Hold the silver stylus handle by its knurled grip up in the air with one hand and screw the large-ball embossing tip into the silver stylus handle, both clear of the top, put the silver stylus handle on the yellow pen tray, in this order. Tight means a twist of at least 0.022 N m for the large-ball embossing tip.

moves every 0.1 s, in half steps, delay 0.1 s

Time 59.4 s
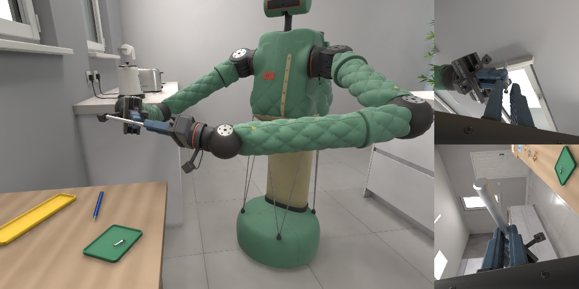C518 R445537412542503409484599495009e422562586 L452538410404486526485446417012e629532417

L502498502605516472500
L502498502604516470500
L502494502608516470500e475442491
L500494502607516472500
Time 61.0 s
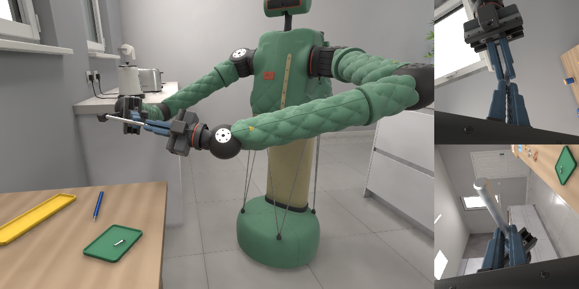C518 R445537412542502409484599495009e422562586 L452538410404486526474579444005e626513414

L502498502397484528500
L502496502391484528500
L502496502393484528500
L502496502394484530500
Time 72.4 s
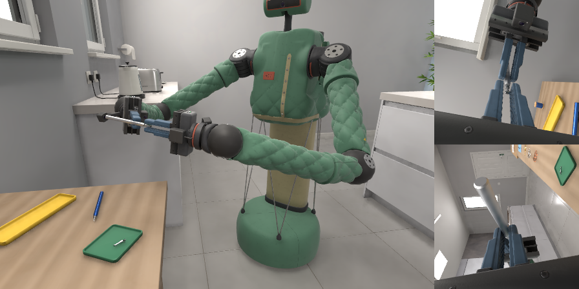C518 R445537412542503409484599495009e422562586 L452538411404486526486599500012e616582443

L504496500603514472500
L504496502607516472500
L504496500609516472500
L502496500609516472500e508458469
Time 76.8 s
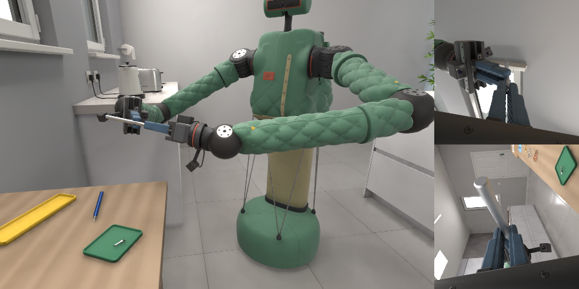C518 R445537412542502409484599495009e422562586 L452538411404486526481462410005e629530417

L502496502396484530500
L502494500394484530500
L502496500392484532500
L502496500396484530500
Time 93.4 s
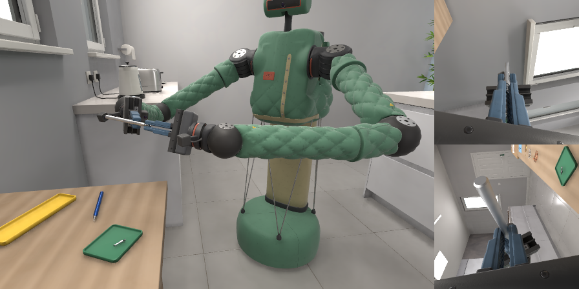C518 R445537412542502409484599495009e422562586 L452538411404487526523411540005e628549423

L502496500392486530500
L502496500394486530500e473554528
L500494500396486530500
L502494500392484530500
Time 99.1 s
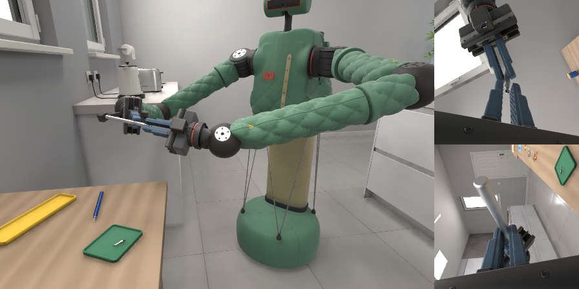C518 R445537412542503409484599495009e422562586 L451537410404487526474576441012e626511414

hold
hold
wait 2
L500498504
hold
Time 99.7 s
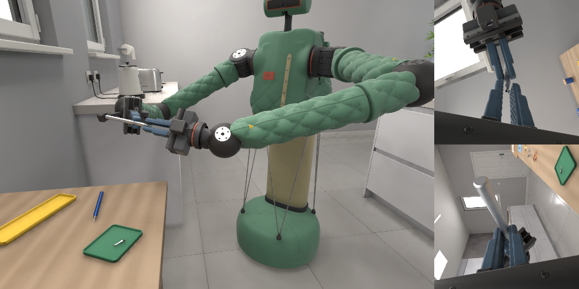C518 R445537412542503409484599495009e422562586 L451538410404487526474579445012e626511414

hold
hold
L502496502500500500488
hold
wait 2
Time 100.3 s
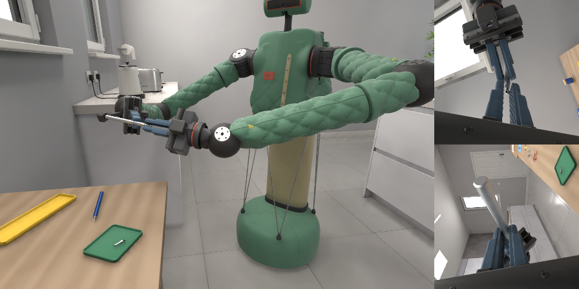C518 R445537412542503409484599495009e422562586 L451538411404487526475579445006e626511414

hold
hold
L502496502476496507500
L502496502435492518500
L502498502405488525500
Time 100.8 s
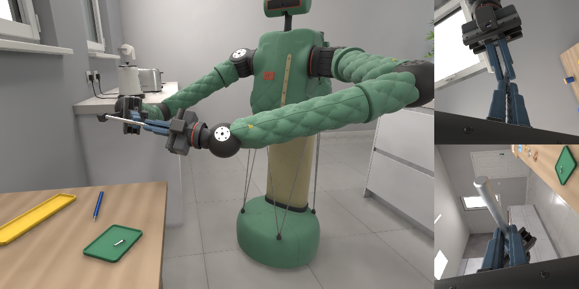C518 R445537412542502409484599495009e422562586 L451538411404487526474575440005e626512414

L502498502394486530500
L502498502394486530500e495558510
L502496502394486530500
L502496502394486530500e489550511
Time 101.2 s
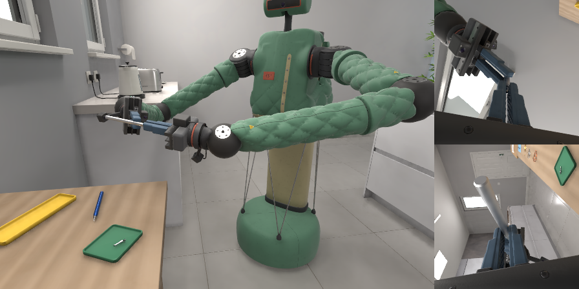C518 R445537412542503409484599496009e422562586 L451538411404488527472510404005e628522415

L502498502392484530500
L500496500394484530500
L502496500394486530500
L502496500392486530500
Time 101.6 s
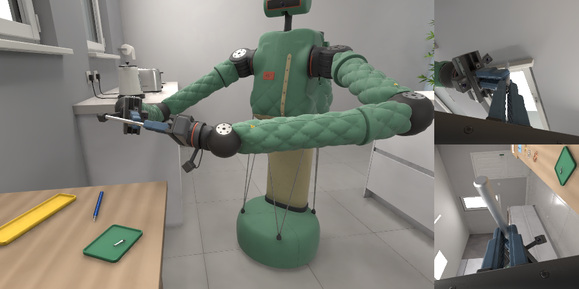C518 R445537412542503409484599495009e422562586 L451538411404488526488436424005e629532417

L502496500394486530500
L502496500396486530500e485554519
L502496500394484530500
L502496500394484532500
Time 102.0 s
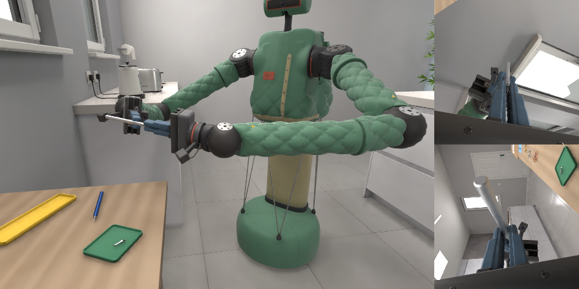C518 R445537412542502409484599495009e422562586 L451538411404488527510401492005e629542420

L502496500392486530500e479554523
L502496500392486530500
L502494500396486530500e477550523
L502496502394486530500
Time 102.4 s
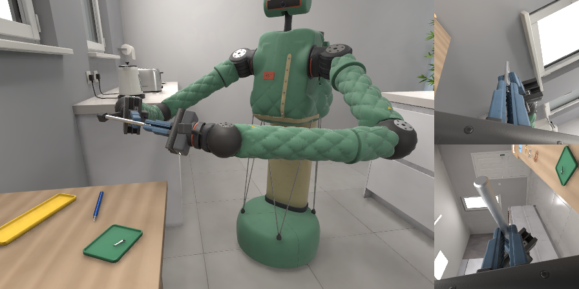C518 R445536412542502409484599495009e422562586 L451538411404488527527428565005e627552424

L500494500394486530500
L502494500396486530500
L502496502392486530500
L502494502396486530500e468550534
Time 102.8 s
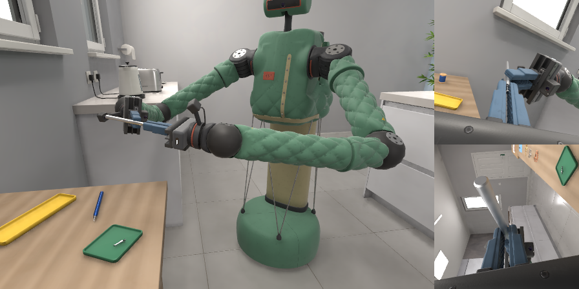C518 R445536412542502409484599495009e422563586 L451538411404488526526501596005e625563430

L502494502394486530500
L502494502394486530500
L502496502392486530500
L502496502392486530500e462548536
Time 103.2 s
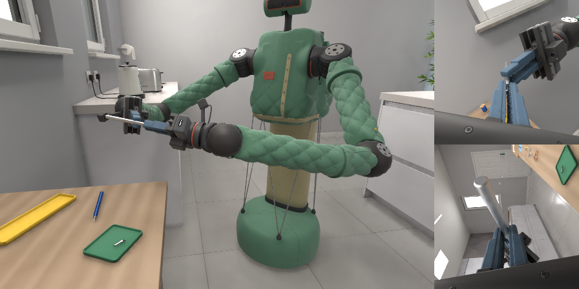C518 R445536412542502409484599495009e422563586 L451538411404488526510572569005e621572436

L502496502394486530500
L502496502417490523500
L502496502459496512500
hold
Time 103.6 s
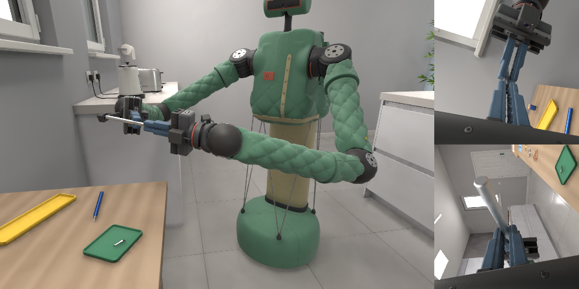C518 R445537413543502410484599495009e422563586 L451538411404488526488599503005e616581442

L504496502498500500500
hold
L504496502500500500500
L504496502500500500510
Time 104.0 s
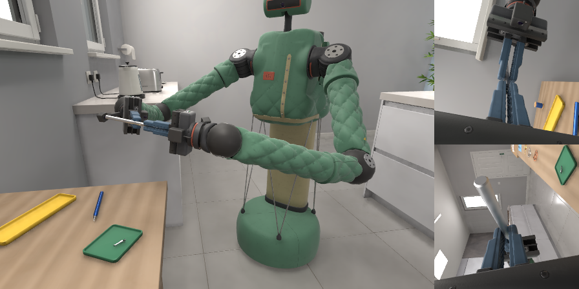C518 R445537413543502410484599495009e422563586 L451538411404488526487599498005e616581443

L504496502500500500507
hold
hold
L502496500524504495500
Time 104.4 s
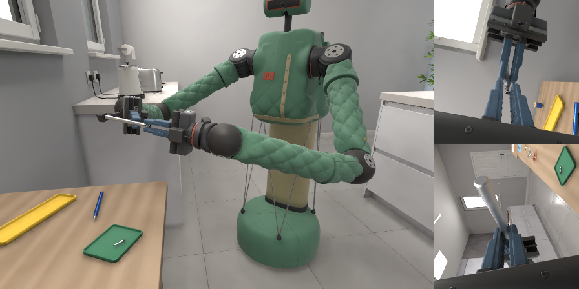C518 R445537412542503409484599495009e422562586 L451538411404488526487599498012e616581443

L502496500565508482500
L502496500597512475500e511464473
L504496500607514472500
L504496500605514472500
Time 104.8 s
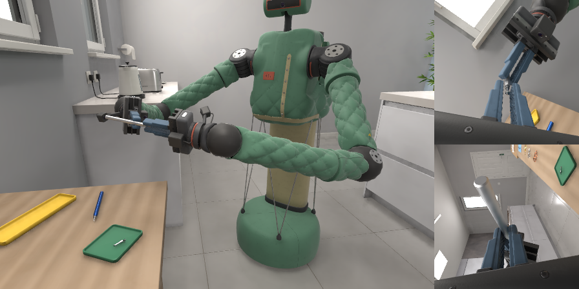C518 R445537412542503409484599495009e422562586 L451538411404487526501589546012e619577439

L502496502606514470500
L502496502606514470500
L502498502606514470500
L504496500608514470500
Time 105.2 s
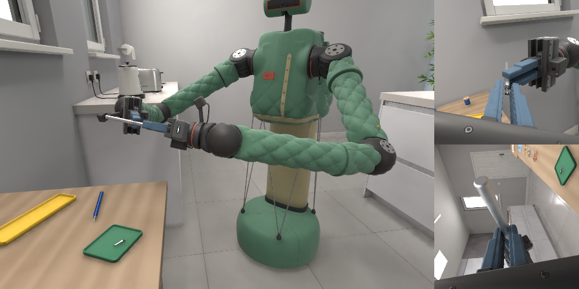C518 R445537412542503409484599495009e422562586 L451538411404488526522529593012e623568433

L502494502607514472500e501456476
L502496502609514472500
L502496502607514472500
L502496500604514470500
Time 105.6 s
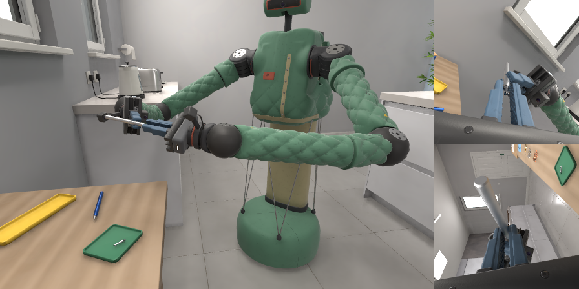C518 R445537412542503409484599495009e422562586 L451538411404487526529451583012e626558427

L502496500606514470500
L502496502606514470500
L502498504605514472500e493454482
L502496500608514470500
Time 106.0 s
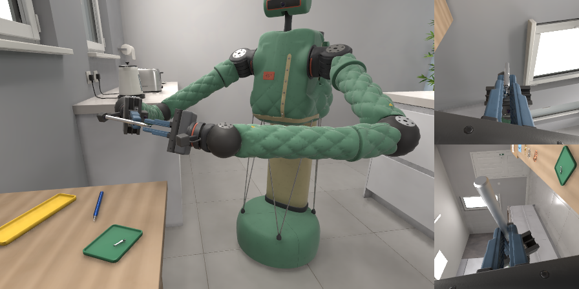C518 R445537412542503409484599495009e422562586 L451538411404488526518404520012e628548423

L502496502606514470500
L502496502607514472500
L502498502605514472500
L502498502604514470500
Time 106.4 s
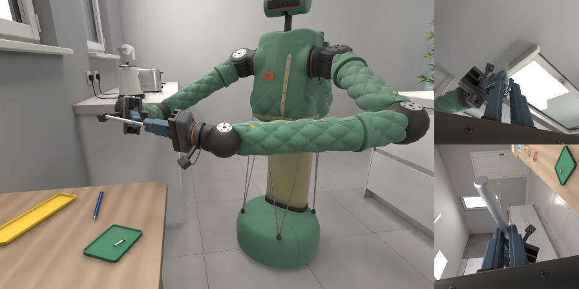C518 R445537412542503409484599495009e422562586 L451538411404487526496417445012e629538419

L502494500604514470500
L502496502605514472500
L502496502605514472500
L502498504608516470500
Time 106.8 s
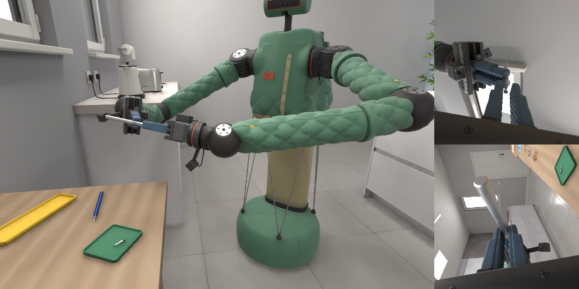C518 R445537412542503409484599495009e422562586 L451538411404487526477480405012e629528416

L502496502608516470500e473442491
L500496502606514470500
L500496502605514472500
L502496502585510477500
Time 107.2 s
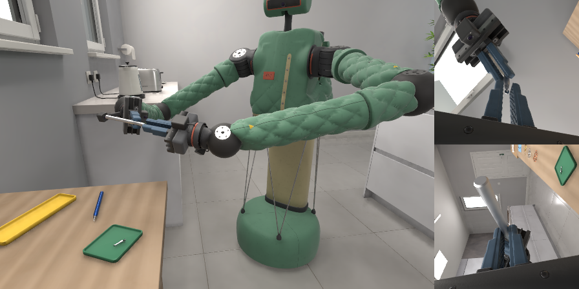C518 R445537412542503409484599495009e422562586 L451538411404488526472557423012e627517414

L502498502543506488500
hold
hold
hold
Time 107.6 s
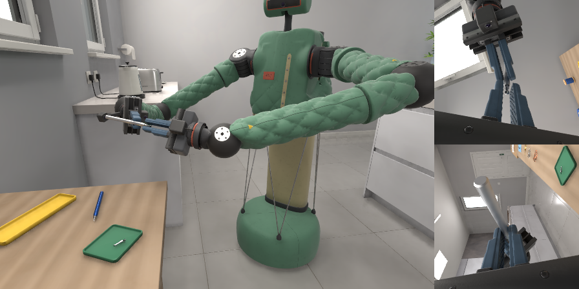C518 R445537412542503409484599495009e422562586 L451538411404488526474579444012e626512414

L502496502498500500488
hold
hold
hold
L502496502478496507500e486512503
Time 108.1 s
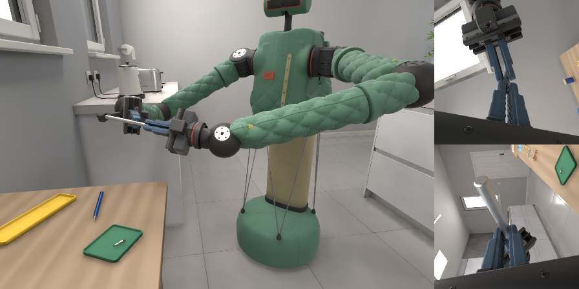C518 R445537412542503409484599495009e422562586 L451538411404488526474578444005e626511414

L502496502437492520500
L502496502403488527500
L502498502392486530500
L502496502396486530500
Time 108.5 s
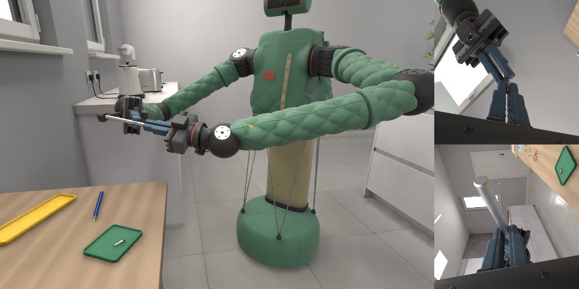C518 R445537412542502409484599495009e422562586 L451538411404488527471538412005e627516414

L502496502396486530500
L502496502394486530500e491552511
L502496502394486530500
L502496502394486530500
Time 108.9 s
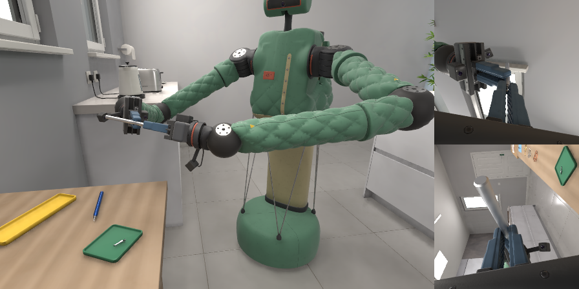C518 R445537412542502409484599495009e422562586 L451538411404488527480459411005e628527416

L502496502394486530500
L502496500394486532500
L502496500396486532500
L502496500396486530500e483550517
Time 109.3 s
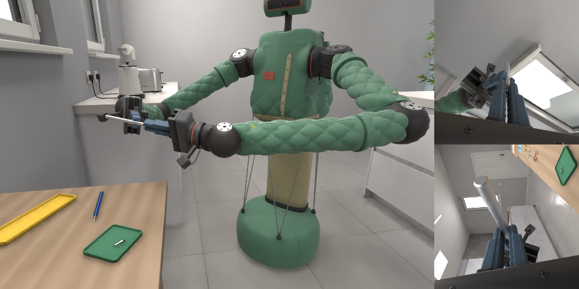C518 R445537412542502409484599495009e422562586 L451538411404488527502407464005e629538419

L502496500392486530500
L502496502392486530500
L502496502392486530500
L502496500394486530500
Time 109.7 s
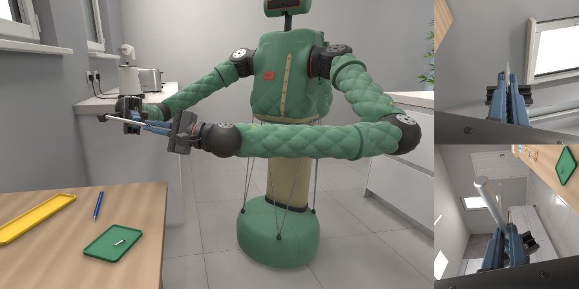C518 R445537412542502409484599495009e422562586 L451538411404488527522412541005e628547422

L502496500394486530500e475554525
L502496500394486530500
L502494502392486530500
L502496502394488530500
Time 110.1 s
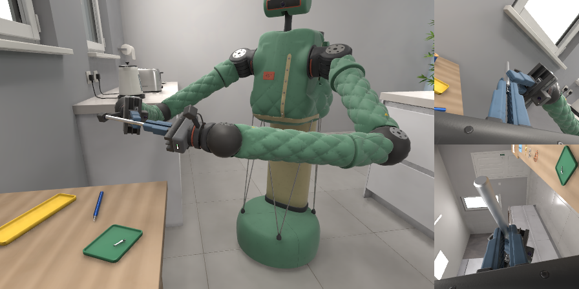C518 R445537412542502409484599495009e422563586 L451538411404488526528471592005e626557427

L502496502392488530500e468554532
L502496500394486530500
L502494500394486530500
L502494502394486530500e464550536
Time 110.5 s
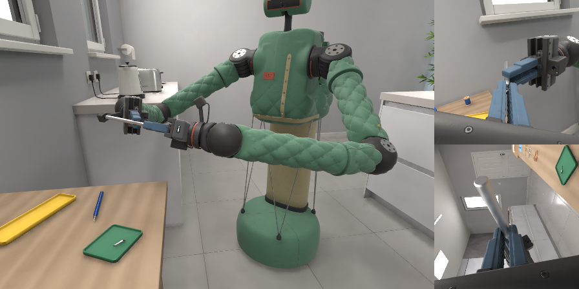C518 R445537412542502409484599495009e422563586 L451538411404488526517549585005e623567432

L502496502394486530500
L502496502394486530500
L502496500394486530500e460544538
L502496502415490525500
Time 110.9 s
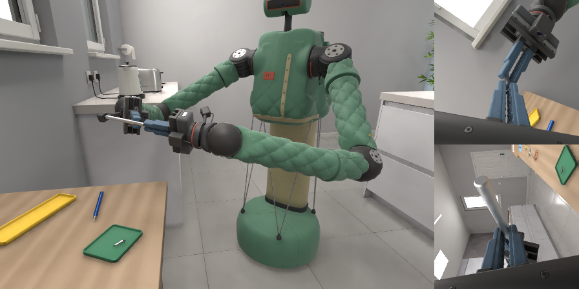C518 R445537412542502409484599495009e422563586 L451538411404488526495597525005e619577439

L502496502459496512500
L504496502488498503500
L504494500
hold
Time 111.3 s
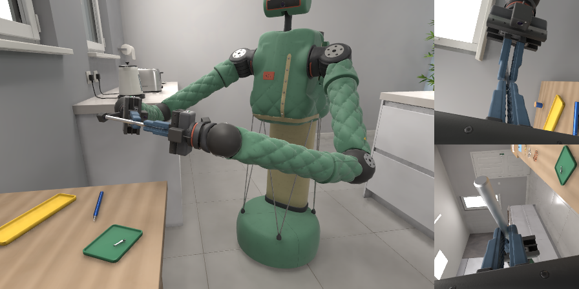C518 R445537412543502410484599495009e422562586 L451538411404488526487599497005e616581443

L504496500500500502510
L504496502500500502507
L502496502500500500500
L502496502
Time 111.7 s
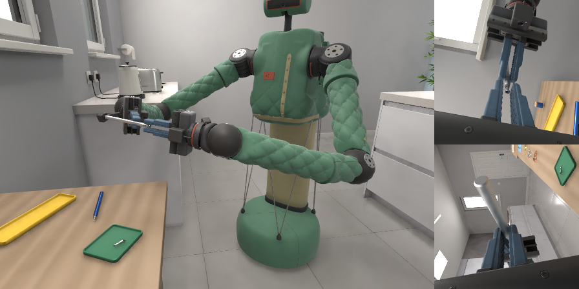C518 R445537412542503409484599495009e422562586 L451538411404487526486599497012e616581443

L502496500524502493500
L502498502565508482500
L504494500597512475500e509468473
L504498502609514472500
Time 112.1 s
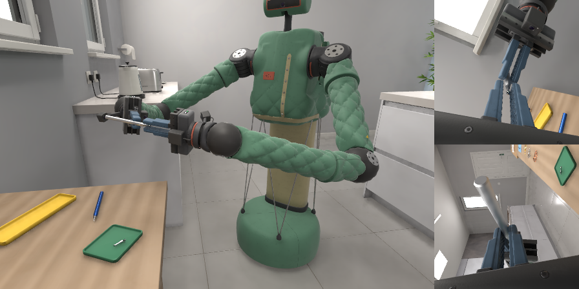C518 R445537412542503409484599495009e422562586 L451538411404488526495596527012e617579441

L504496500610514470500
L502498502608514470500e508456471
L502494500608514470500
L502496502609514472500
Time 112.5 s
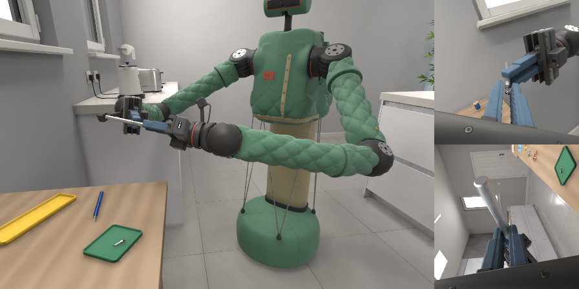C518 R445537412542503409484599495009e422562586 L451538411404488526518546587012e622570434

L502496500610514470500
L502496502612514470500e500450472
L504496500608514470500
L504498502608514470500
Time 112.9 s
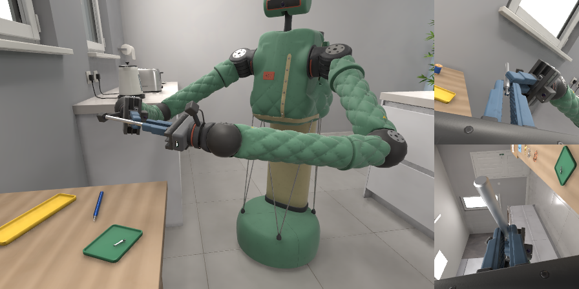C518 R445537412542503409484599495009e422562586 L451538411404488526528466590012e626559428

L502496502610514470500
L502496502610514470500
L502496502610514470500
L502496500610514470500
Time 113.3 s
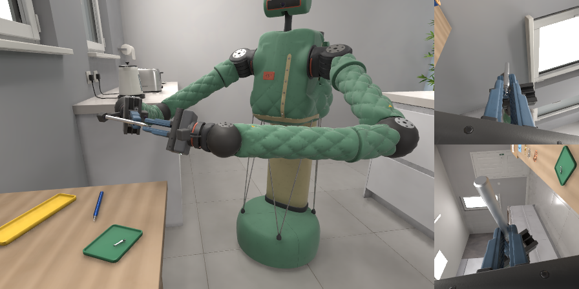C518 R445537412542503409484599495009e422562586 L451538411404488526521408534012e628549423

L502496502610514470500e489450483
L502496502610514470500
L502496502608514470500
L502496502608514470500
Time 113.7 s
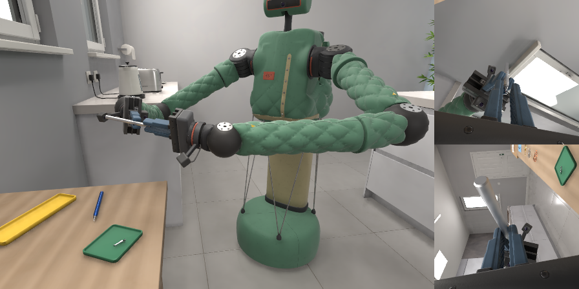C518 R445537412542503409484599495009e422562586 L451538411404488526499410456012e629539419

L502496502610514470500
L502498502610516470500
L500496502609514472500
L500496502606514470500e475442489
